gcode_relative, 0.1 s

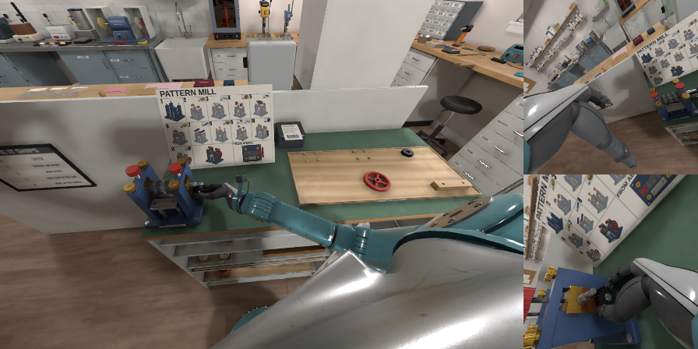R 514 -32 931, 44 90 0, 75 -37 -55, 33, tips 15 22 124, 23 70 125, 5 70 126. L 413 230 1322, 0 0 -100, -100 0 0, 96, tips 15 12 123, 21 -106 124, 4 -106 125. Base. Head -30 48. Camera 129 -40 1383, 58 -33 -74, -50 -87 0

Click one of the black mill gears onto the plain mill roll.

T1 G91 G1 X1.1 Y2.0 Z0.0 A0.0 B0.0 C0.0 S17.2
